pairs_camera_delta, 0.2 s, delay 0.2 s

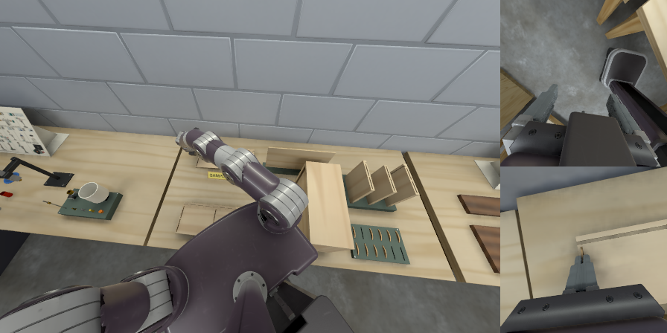R -309 -90 1014, 2 17 99, 100 7 -4, 3. L -474 496 475, 0 50 87, 82 -49 28, 94. Base. Head -34 60. Camera 1646, 0 -50 -87

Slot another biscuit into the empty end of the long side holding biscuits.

R: position x=+1 y=+7 z=+10 rotation rx=-0.4 ry=+0.0 rz=+0.0 grip=-2 | L: position x=+0 y=+0 z=+0 | base forward=+0 left=+0 turn_left=+0.0
